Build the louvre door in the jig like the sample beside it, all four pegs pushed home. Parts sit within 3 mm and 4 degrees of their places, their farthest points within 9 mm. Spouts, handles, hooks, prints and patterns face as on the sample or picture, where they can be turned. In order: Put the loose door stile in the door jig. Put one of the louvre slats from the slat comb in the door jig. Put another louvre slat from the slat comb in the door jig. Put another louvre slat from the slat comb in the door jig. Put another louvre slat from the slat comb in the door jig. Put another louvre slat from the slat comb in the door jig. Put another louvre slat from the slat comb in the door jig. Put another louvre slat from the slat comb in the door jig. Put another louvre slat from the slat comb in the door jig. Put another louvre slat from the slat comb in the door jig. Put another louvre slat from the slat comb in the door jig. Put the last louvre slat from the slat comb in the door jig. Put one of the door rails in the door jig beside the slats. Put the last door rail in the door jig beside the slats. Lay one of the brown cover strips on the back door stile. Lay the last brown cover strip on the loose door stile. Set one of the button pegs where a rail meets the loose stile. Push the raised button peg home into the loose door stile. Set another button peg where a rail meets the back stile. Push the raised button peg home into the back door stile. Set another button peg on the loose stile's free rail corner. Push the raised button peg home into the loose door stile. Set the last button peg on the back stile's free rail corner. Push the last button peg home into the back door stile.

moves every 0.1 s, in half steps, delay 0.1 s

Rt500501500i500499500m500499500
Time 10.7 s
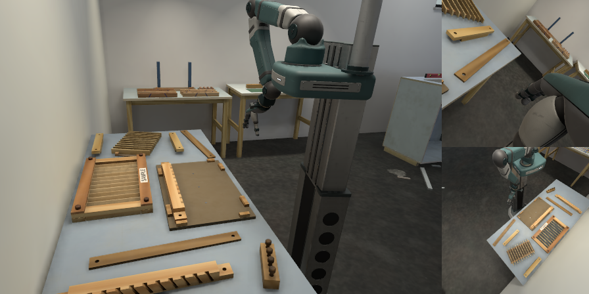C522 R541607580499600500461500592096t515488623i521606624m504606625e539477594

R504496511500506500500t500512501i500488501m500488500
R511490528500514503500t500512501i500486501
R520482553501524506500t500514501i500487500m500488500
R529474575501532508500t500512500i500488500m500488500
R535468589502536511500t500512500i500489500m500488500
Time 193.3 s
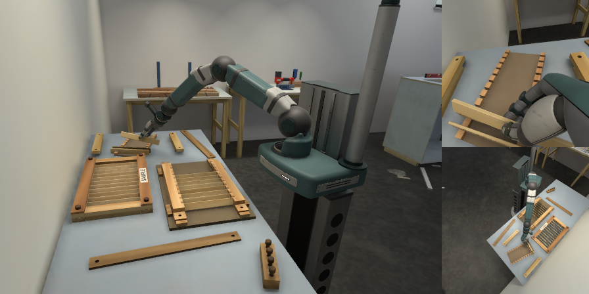C522 R411628595432569476501533594002t515538624i521555625m504555625e507528539

R578502424492502497500
R578500424492502497500
R577500425494502498500
R578500424494502498500
R576500422494500498500
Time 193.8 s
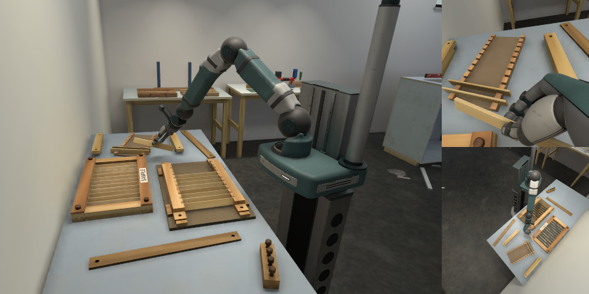C522 R432628576432569474503538592002t515538624i521555625m504555625e516513531

R576500422494500498500
R575502424492500497500
R570502430
R562500439494500498500
R545500454
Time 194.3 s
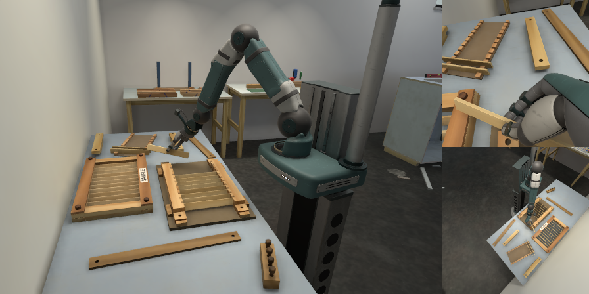C522 R453628556433568471504543590002t515538624i521555625m504555625e523503523

R527500471497500498500t501508497i500494498m501498499
R512502484t500506498i500495499
Rm500498499
hold
hold
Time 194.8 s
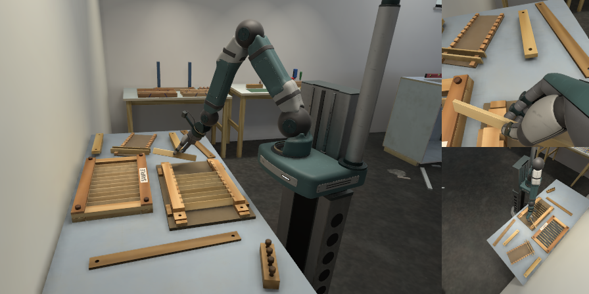C522 R456628552434568470505544590002t515538624i521555626m504555625e525502522

R500484500
R500468500
R500462500
R500470500
R498482499
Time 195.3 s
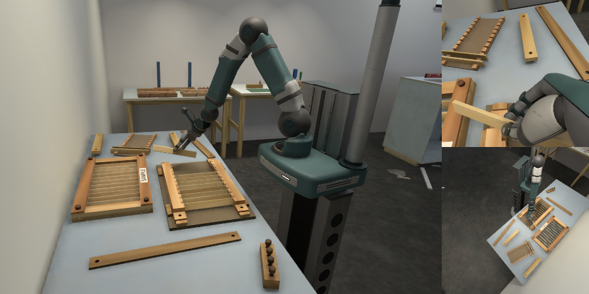C522 R456622552434568470505544590002t515538624i521555626m504555625e530498519

hold
R500500500
hold
hold
hold
B496500504
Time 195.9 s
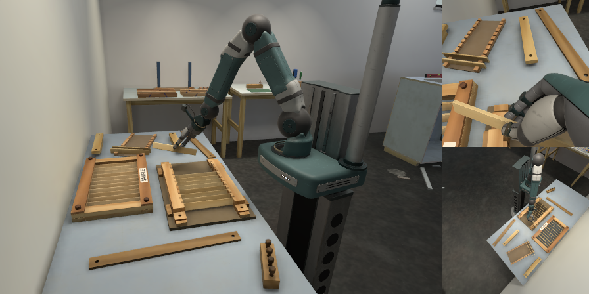C522 R456621552434568470505544590002t515538624i521555626m504555625e530498519

B485500515
B469499533
R503496500 B454498553
R504496498 B445496565
B441495567
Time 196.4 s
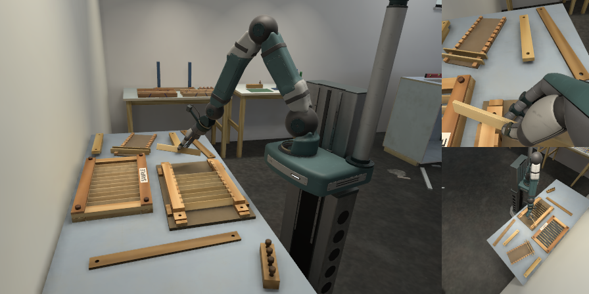C522 R465621548436568464498544590002t515538624i521555626m504555625e544498521

B444495565
B452496553
B465497539
B481498520
R496502499
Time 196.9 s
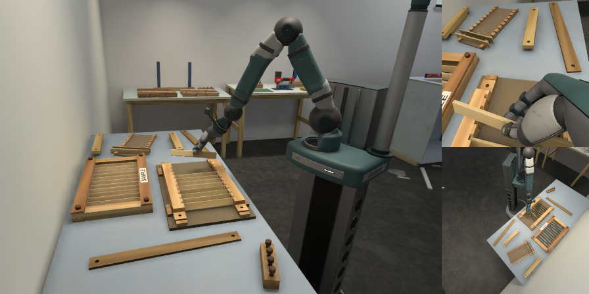C522 R480621538444568453481545587002t515538624i521555626m504555625e560498525

R496502499
hold
hold
hold
hold
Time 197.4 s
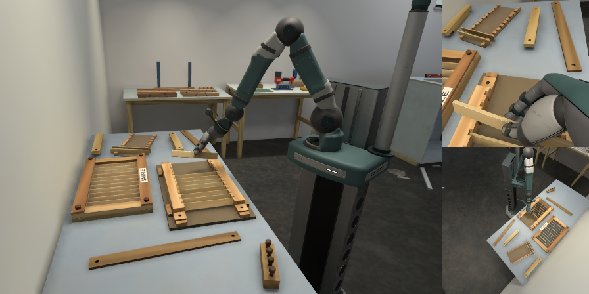C522 R480621538444568453481544588002t515538624i521555626m504555625e560498525

R494512508502496494500 B500500500
R490526520506492489500
R484544528508488483500
R481552528508486483500
R488546516504490488500
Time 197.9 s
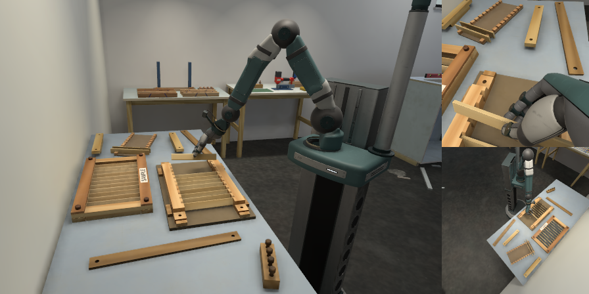C522 R477629543455575453479542588002t515538624i521555626m504555625e553503529

R499534502
R505518496
hold
R500500500
hold
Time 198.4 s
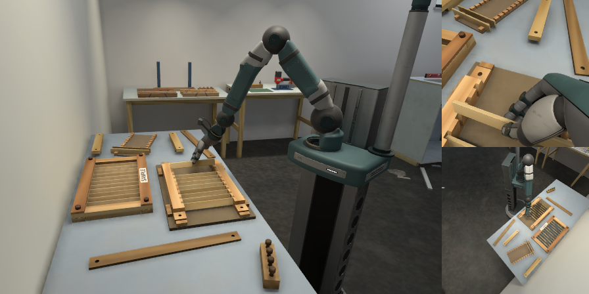C522 R477634543457577452478543588002t515538624i521555626m504555625e550506530

hold
R503500500500502503500
R504502498500504507500
R508508496500504507500
R508512493
R505514494500498497500
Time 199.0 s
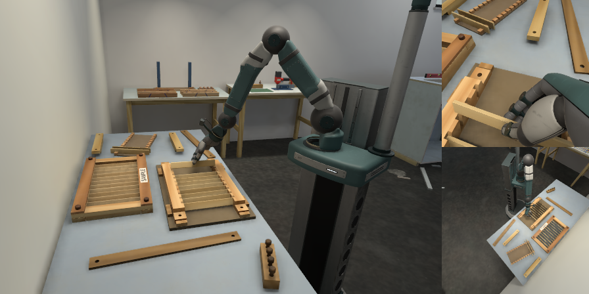C522 R478635542453575453478542588002t515538624i521555626m504555625e549506530

R500514493499496494500
R500518490499496494500
R500522487498498496500
R501526486
R502526487498500499500i500494498m500498500
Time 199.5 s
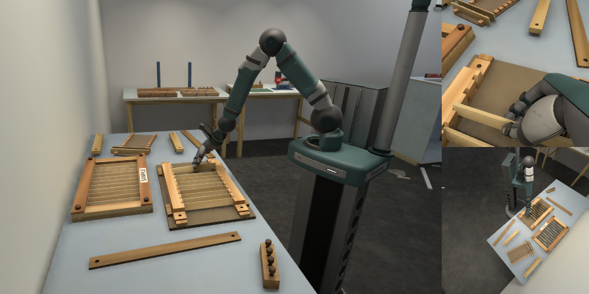C522 R478639540457576451478543587002t515538624i521555626m504555625e545509530

R504518491
hold
R501500498
hold
hold
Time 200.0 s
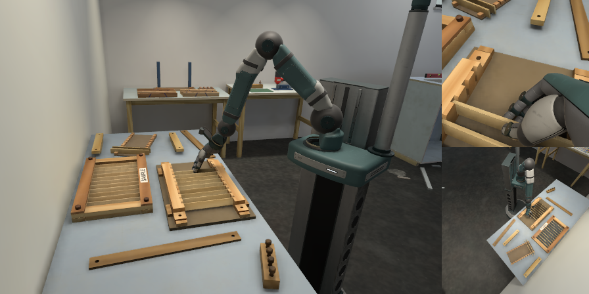C522 R479642538457576451478544587002t515538624i522555626m504556626e544510530

hold
Rt500503499i499497498m500499499
Rt499500500i500499500m500499500
Rt500498500i500502500m500502500
Rt500496500i500504500m500504500
Rt500495500i500504500m500505500
Rt500497500
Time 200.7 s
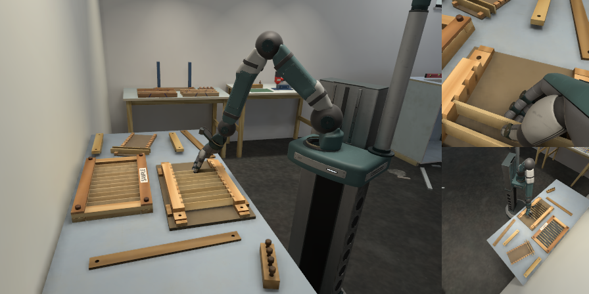C522 R479642538457576451478544587010t515534624i521559626m504559626e544510530

Ri500503500m500502500
hold
R498492503i500501499
R496476512501500498500
R494454518
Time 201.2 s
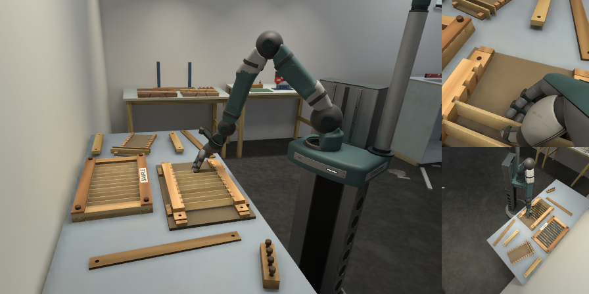C522 R478639540458576451478544587013t515533624i521561625m504561626e545509530

R495434516
R481436528502504501500
R458462556502508504500
R436488577502512507500
R429500587502514507500
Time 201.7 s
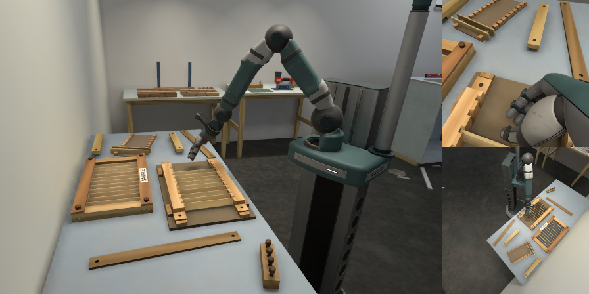C522 R470629550454576454481542589013t515533624i521561625m504561626e550506532

R429500590502514507500
R434500590502512507500
R433500592504512508500
R430500592503512510500
R431500591503512510500
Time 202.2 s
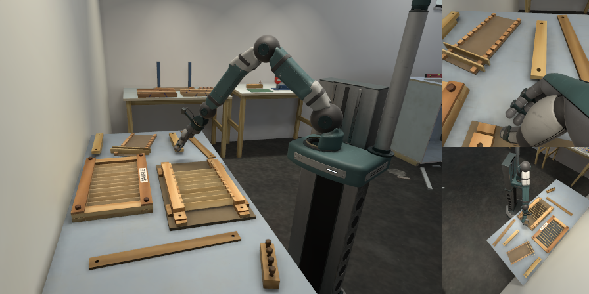C522 R452629573445573461489540591013t515533624i521561625m504561626e542517541

R431500591504510508500
R431502591504510508500
R431502591504510508500
R433500592504508508500
R431500591504508508500
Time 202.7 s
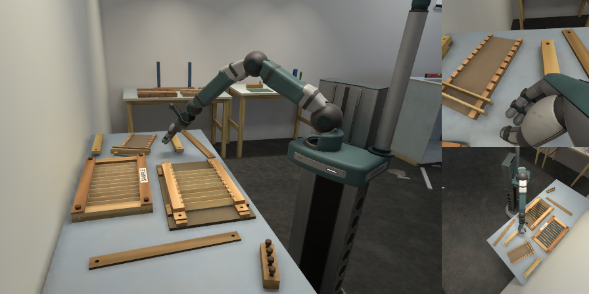C522 R433629595437571467493537593013t515533624i521561625m504561626e535533550

R432500589504508508500
R437502583502508507500
R449500567502506507500
R467500547
R481500525502502504500
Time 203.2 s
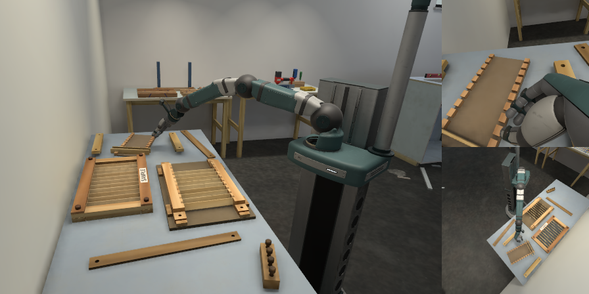C522 R418629614432568472497535594013t515533624i521561625m504561626e530556557

hold
R498500503
hold
hold
hold
B504500499
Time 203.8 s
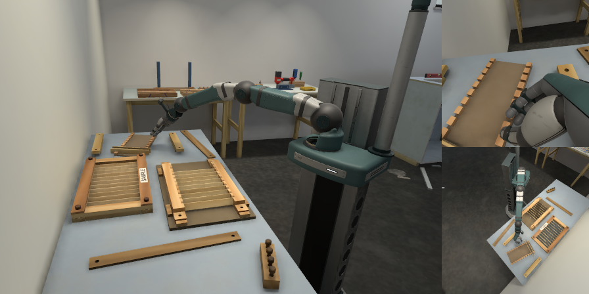C522 R418629615432568473497535594013t515533624i521561625m504561626e529559558

B515500497
B531500494
B546500492
B556500490
B559499489
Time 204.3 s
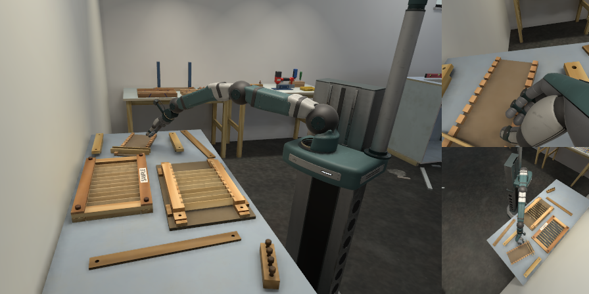C522 R409629609431568474498535594013t515533624i521561625m504561626e517559549

B556499488
B548500491
B535500495
B518500497
hold
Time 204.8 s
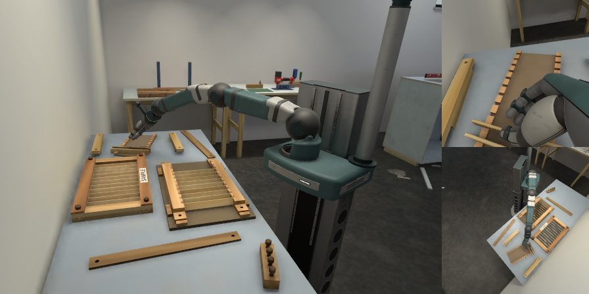C522 R393629600431568476501534594013t515533624i521561625m504561626e502559537

hold
hold
hold
hold
hold
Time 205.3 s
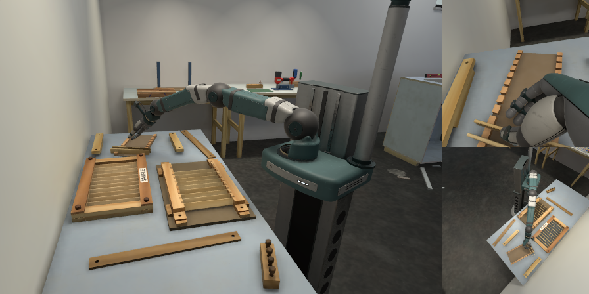C522 R393629600430568476501535594013t515533624i521561625m504561626e502559538

R502512501
R503528502
R505544504
R505550504
R503542502502500501500
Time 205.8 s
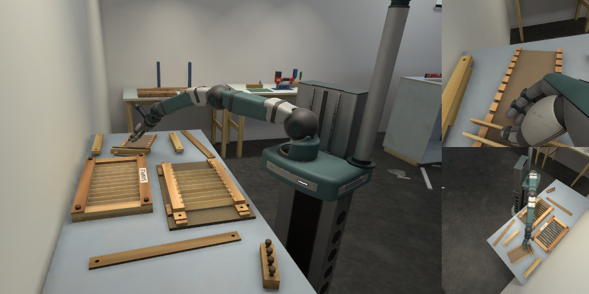C522 R394636601430568476502535594013t515533624i521561625m504561626e502564538

R502530501
hold
R501506498
hold
R500500500
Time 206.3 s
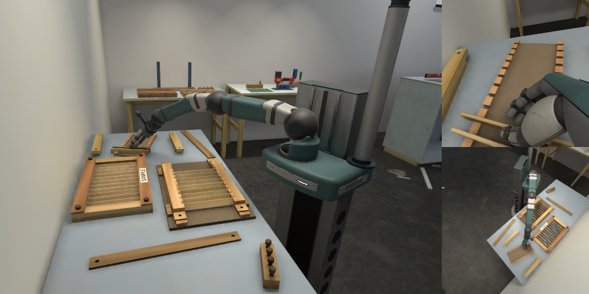C522 R394640601430567477501534594013t515533624i521561625m504561626e501567538

hold
hold
R502510501
R503520500
R500526500
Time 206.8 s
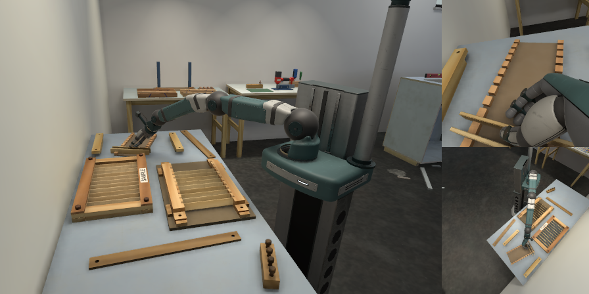C522 R394643601430568477501534594013t515533624i521561625m504561626e501569539

R500522500
R500514500
hold
Rm500501500
hold
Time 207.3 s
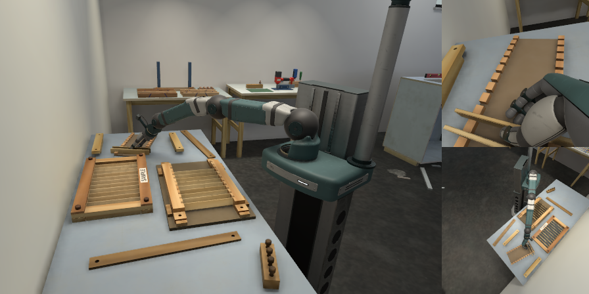C522 R394645602430567477501534594013t515533624i521561625m504560625e501571539

hold
Rt500501500m500501501
Rt500504500i500497500m500497501
hold
Rt500504500i500496500m500496500
Rt500499500i500496500m500495500
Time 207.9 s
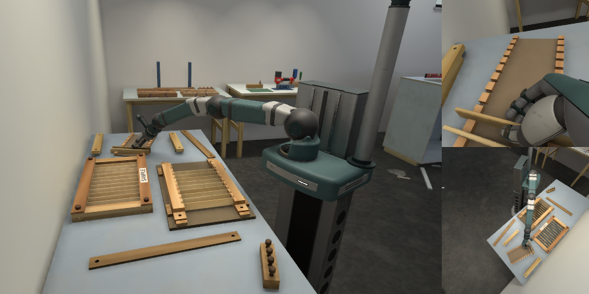C522 R394645602430567477501534594007t515536624i521558625m504556625e501571539

Rt500499500i500496500m500501500
Ri500496500m500501500
Ri500496500
Ri500496500
Rt500504499i499499500m500499500
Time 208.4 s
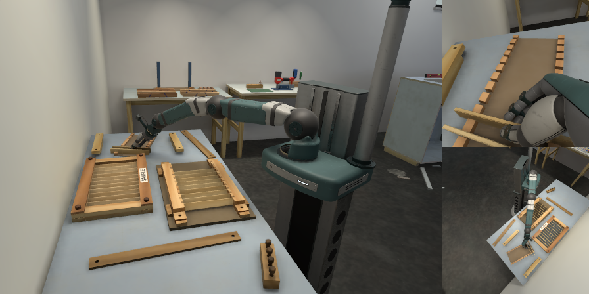C522 R394645601430567477501534594006t515534625i522553625m504556625e501571539

Rt501509497i499498498m500498499
Rt501512496i499496497m500497498
Rm500497499
R500494500t501509498i500494498
R502480501
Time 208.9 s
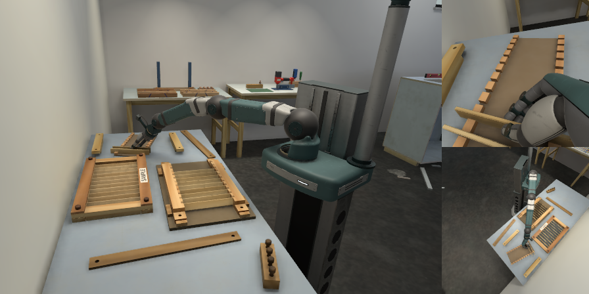C522 R394645601430568477501534594003t515537624i521554625m504556625e501571539

R500460503t501507498i500495498
R499438502t501505499i499496499
R509432494
R525434484498502499500m500498499
R551450469496504499500t500506498
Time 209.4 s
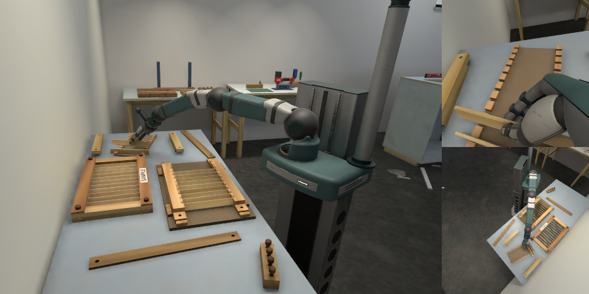C522 R396633601430567477501534594003t515537624i521554625m504555625e503555538

R576474452494504498500t500507498i500495498
R592494442494506498500t500508497i500494497
R597500438494506498500t501508497m500497498
R597500438493506500500
R594500439494506498500
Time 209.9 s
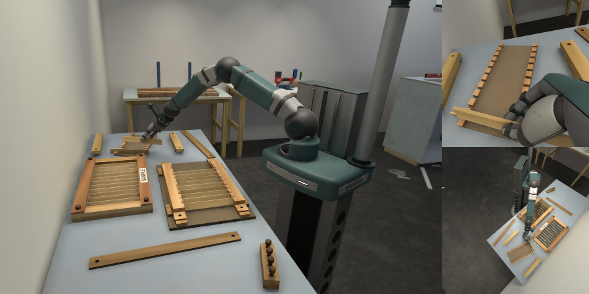C522 R416628588429567477506538592002t515537624i521554625m504555625e512527532

R594502439494506498500
R594502439492506497500
R594502439491506498500
R593502440493508500500
R589502442494506498500
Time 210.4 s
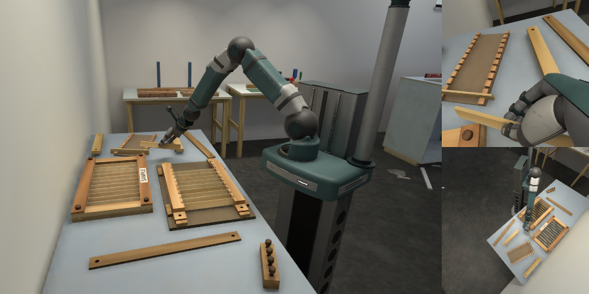C522 R441628573428566478512543589002t515537624i521554625m504555624e522512526

R581502446494506498500
R564500456496504499500
R543500470496504499500
R522502484
R508502493t499505499i500496499m500499500
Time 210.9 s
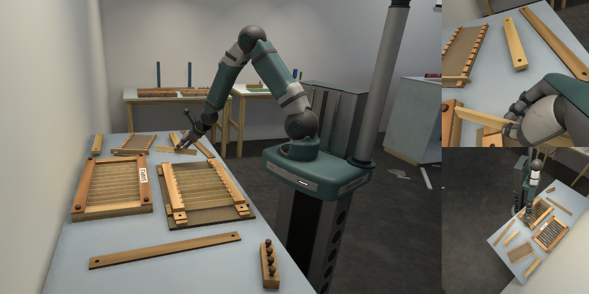C522 R458628563427565479516547587002t515537624i521554625m504555624e528505522

hold
hold
Ri500495498m500497499
B496500505
B485500517
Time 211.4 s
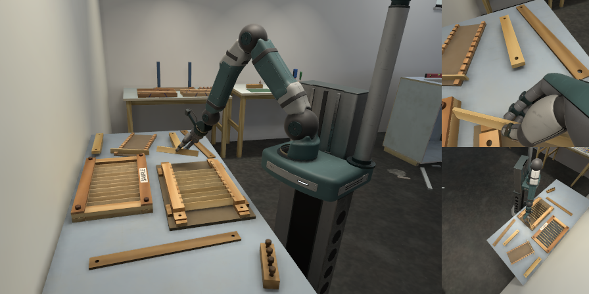C522 R458628562427565479517547587003t514537624i521553625m504556625e528505522

B471499534
R504498501 B457498550
Rt501507498i499496499 B446497562
B438496570
R500500500500498500500 B436496573
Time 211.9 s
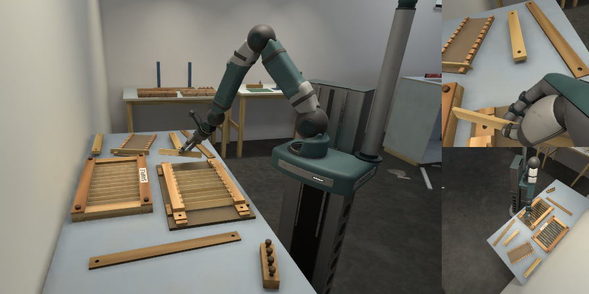C522 R465628554432565466500547588003t515537624i521554625m504555625e542505527

B437496572
B442496566
B450497557
B462498542
R498500499 B477499525
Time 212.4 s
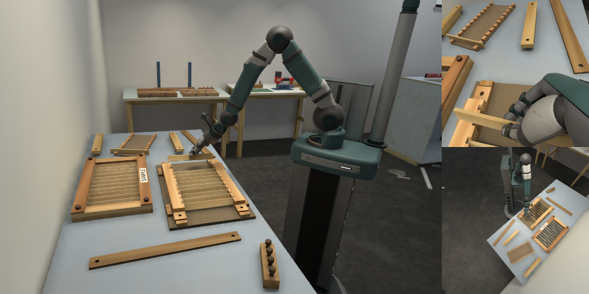C522 R476628546442565451481547586003t515537624i521554625m504555625e556505536

R498500499500500500500
R497500500
hold
hold
hold
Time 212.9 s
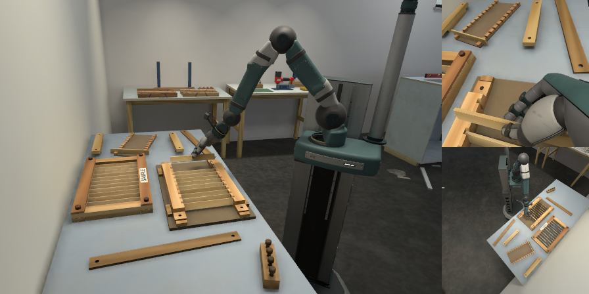C522 R477628546443565451479547586003t515537624i521554625m504555625e557505537

hold
R496504509503500500500
R493508520
R492518524504500501500
R491524521
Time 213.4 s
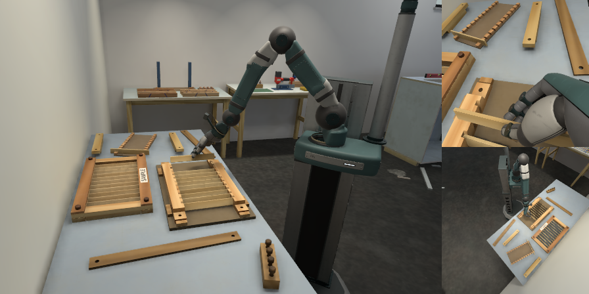C522 R476630549443566452479545587003t515537624i521554625m504555625e556507539

R496524512
R500518500
R502510497
hold
hold
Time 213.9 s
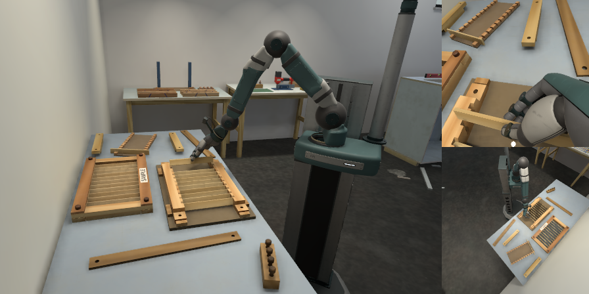C522 R475634550442566452479544587003t515537624i521554625m504555625e553510540

hold
R502500501499502504500
R503500500500504507500t500506498i500495498
R507506498
R506512495
